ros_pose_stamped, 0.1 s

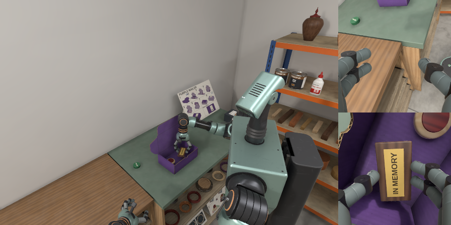R 424 -379 60, 0 13 -99, 100 2 0, 43, tips 0 -30 145, 12 30 147, -12 30 146. L 506 142 130, 3 -85 -53, -94 15 -30, 66, tips 0 42 146, 12 -40 146, -12 -41 147. Base. Camera 156 662 1008, 27 -81 -51, -95 -30 -4
right_pose: {position: {x: 0.4244, y: -0.3786, z: 0.0599}, orientation: {x: -0.699, y: -0.713, z: -0.044, w: 0.046}}
right_gripper: {position: 0.0428}
right_thumb: {thumb_x: 0.0000, thumb_y: -0.0300, thumb_z: 0.1451}
right_index: {index_x: 0.0115, index_y: 0.0299, index_z: 0.1466}
right_middle: {middle_x: -0.0115, middle_y: 0.0299, middle_z: 0.1463}
left_pose: {position: {x: 0.5065, y: 0.1416, z: 0.1296}, orientation: {x: 0.513, y: -0.708, z: 0.403, w: 0.269}}
left_gripper: {position: 0.0659}
left_thumb: {thumb_x: 0.0000, thumb_y: 0.0424, thumb_z: 0.1457}
left_index: {index_x: 0.0115, index_y: -0.0403, index_z: 0.1464}
left_middle: {middle_x: -0.0115, middle_y: -0.0409, middle_z: 0.1466}
base: {forward: 0.0000, left: 0.0000, turn_left: 0.000}

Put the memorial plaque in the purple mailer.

right_pose: {position: {x: 0.4236, y: -0.3793, z: 0.0319}, orientation: {x: -0.696, y: -0.715, z: -0.043, w: 0.043}}
right_gripper: {position: 0.0282}
right_thumb: {thumb_x: 0.0000, thumb_y: -0.0175, thumb_z: 0.1417}
right_index: {index_x: 0.0115, index_y: 0.0191, index_z: 0.1441}
right_middle: {middle_x: -0.0115, middle_y: 0.0205, middle_z: 0.1445}
left_pose: {position: {x: 0.5059, y: 0.1413, z: 0.1299}, orientation: {x: 0.513, y: -0.709, z: 0.403, w: 0.268}}
left_gripper: {position: 0.0663}
left_thumb: {thumb_x: 0.0000, thumb_y: 0.0429, thumb_z: 0.1457}
left_index: {index_x: 0.0115, index_y: -0.0406, index_z: 0.1464}
left_middle: {middle_x: -0.0115, middle_y: -0.0410, middle_z: 0.1464}
base: {forward: 0.0000, left: 0.0002, turn_left: 0.001}
